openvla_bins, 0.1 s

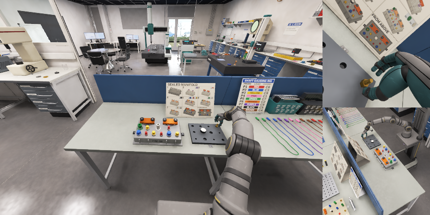R 433 120 822, -1 81 59, 4 -59 81, 37, tips 13 14 104, 20 64 105, 5 64 105. Base. Camera 639, 0 -81 -59

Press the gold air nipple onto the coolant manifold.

128 128 128 128 128 128 119 128 128 128 128 128 128 128 128 128 128 128 128
